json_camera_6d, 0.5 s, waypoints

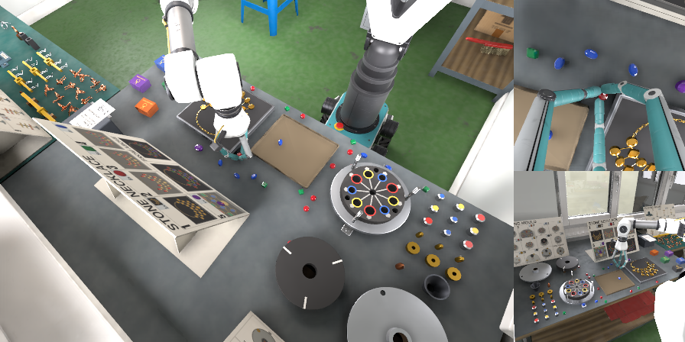R -48 -42 763, 7 47 88, -63 -66 40, 7, tips 0 -3 199, 8 4 199, -15 9 200. Base. Camera 668, -7 -46 -88
{"arm": {"position": [-0.048, -0.042, 0.763], "rotation": [-0.773, 0.585, -0.247, -0.631, -0.665, 0.400], "gripper": 0.007, "thumb": [0.000, -0.003, 0.199], "index": [0.008, 0.004, 0.199], "middle": [-0.015, 0.009, 0.200]}, "base": [0.000, 0.000, 0.000]}

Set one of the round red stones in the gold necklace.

{"arm": {"position": [-0.047, -0.044, 0.758], "rotation": [-0.773, 0.585, -0.247, -0.631, -0.665, 0.400], "gripper": 0.000, "thumb": [0.000, -0.002, 0.199], "index": [0.003, 0.004, 0.198], "middle": [-0.008, 0.005, 0.198]}, "base": [0.000, 0.000, 0.000]}
